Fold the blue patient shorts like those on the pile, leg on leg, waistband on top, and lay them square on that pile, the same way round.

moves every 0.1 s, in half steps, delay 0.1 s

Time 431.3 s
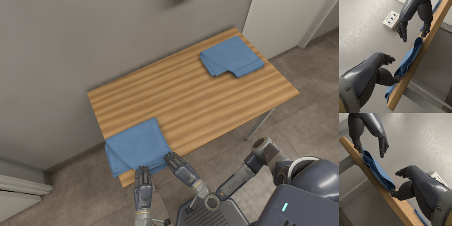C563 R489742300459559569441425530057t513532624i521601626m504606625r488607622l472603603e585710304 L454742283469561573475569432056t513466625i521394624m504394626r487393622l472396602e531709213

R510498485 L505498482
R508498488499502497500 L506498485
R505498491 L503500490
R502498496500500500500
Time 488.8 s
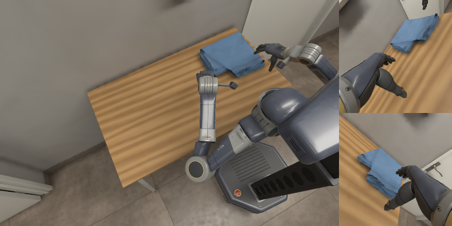C563 R610712422489598519449478583096t515488623i521606624m504607625r487607621l472604602e688717376 L532709383501600508492508401096t515512623i521396625m504393626r487393622l472399604e517691283

R531478480495498497500 L502490479500496500500
R527480483495498497500 L502490483500496500500
R522484484496498495500 L503492486
R514490491 L501494489
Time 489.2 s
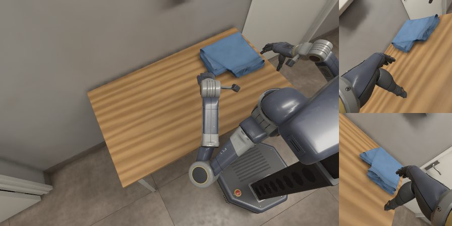C563 R615707418491598515447482583096t515488623i521606624m504607625r487607621l472604602e689716377 L533707379500600508494508401096t515512623i521396625m504393626r487393622l472399604e519691280

R506496497
hold
L503500499
hold
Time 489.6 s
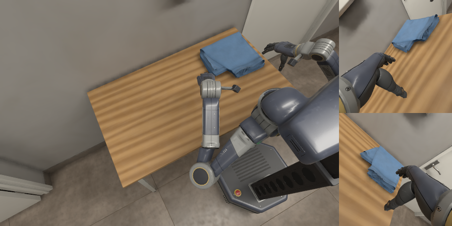C563 R616707418491598515447483583096t515488623i521606624m504607625r487607621l472604602e689716378 L532707379500600508494508401096t515512623i521396625m504393626r487393622l472399604e519691279

hold
hold
hold
hold
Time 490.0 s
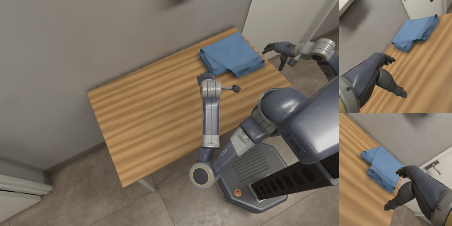C563 R616707418491598515447483583096t515488623i521606624m504607625r487607621l472604602e689716378 L533707379500600508494508401096t515512623i521396625m504393626r487393622l472399604e519691279

hold
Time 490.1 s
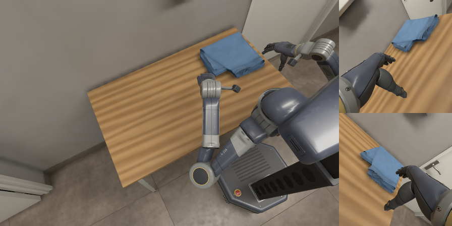C563 R616707418491598515447483583096t515488623i521606624m504607625r487607621l472604602e689716378 L533707379500600508494508401096t515512623i521396625m504393626r487393622l472399604e519691279

hold
hold
hold
hold
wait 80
done
